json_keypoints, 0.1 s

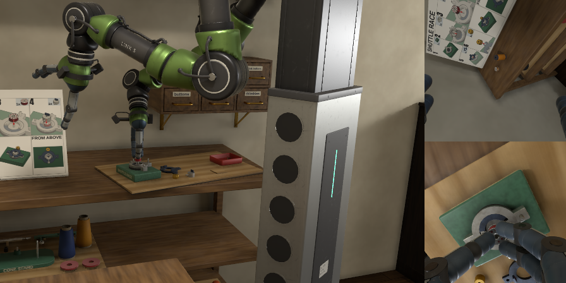R 532 -79 84, 0 0 -100, 76 -64 0, 1, tips 0 -9 145, 12 9 146, -12 10 146. L 451 300 310, 77 0 -64, -64 0 -77, 126, tips 0 75 145, 12 -74 147, -12 -74 147. Base. Camera -605 1052 512, 58 -78 -23, -80 -60 5
{"right": {"points": [532.1, -78.5, 203.6, 523.9, -71.7, 83.6, 540.2, -85.4, 83.6], "thumb": [0.0, -8.6, 144.6], "index": [11.5, 9.2, 146.4], "middle": [-11.5, 10.5, 146.3]}, "left": {"points": [359.2, 300.6, 387.0, 404.1, 300.4, 253.9, 498.1, 300.5, 365.7], "thumb": [0.0, 75.2, 145.4], "index": [11.5, -74.0, 146.6], "middle": [-11.5, -74.0, 146.6]}, "base": [0.0, 0.0, 0.000]}

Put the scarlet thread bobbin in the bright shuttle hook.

{"right": {"points": [531.8, -78.6, 199.8, 523.9, -72.0, 79.8, 539.6, -85.2, 79.8], "thumb": [0.0, -0.3, 140.9], "index": [11.5, 2.0, 143.4], "middle": [-11.5, 4.3, 143.9]}, "left": {"points": [359.3, 300.6, 387.0, 404.1, 300.4, 253.8, 498.2, 300.5, 365.6], "index": [11.5, -74.1, 146.5], "middle": [-11.5, -74.1, 146.5]}, "base": [-0.1, 0.1, 0.000]}
